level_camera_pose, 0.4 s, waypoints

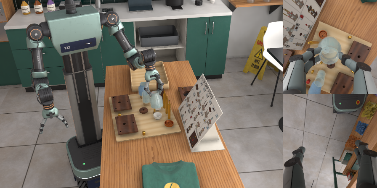R -551 1114 1361, 0 100 0, 92 0 39, 126, tips 0 -75 146, 12 74 147, -12 74 147. L 41 1002 1528, 14 97 -20, -86 2 -51, 39, tips 0 28 145, 12 -28 146, -12 -28 146. Base. Camera 1230, -2 55 83, 100 4 0
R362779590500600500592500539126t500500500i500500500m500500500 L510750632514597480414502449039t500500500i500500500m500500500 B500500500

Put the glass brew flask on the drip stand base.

R362778590500600500592500539126 L542740649518597485416507446024t500483495i500514497m500513497
